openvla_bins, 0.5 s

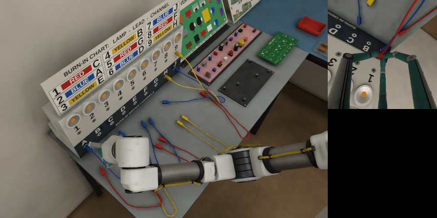R -222 139 912, -50 11 86, -64 62 -45, 7, tips 0 -15 199, 5 5 197, -5 5 198. Base. Camera 957, 1 -58 -82

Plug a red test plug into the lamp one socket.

99 109 128 126 132 129 13 128 125 130 120 133 126 134 131 127 128 128 128
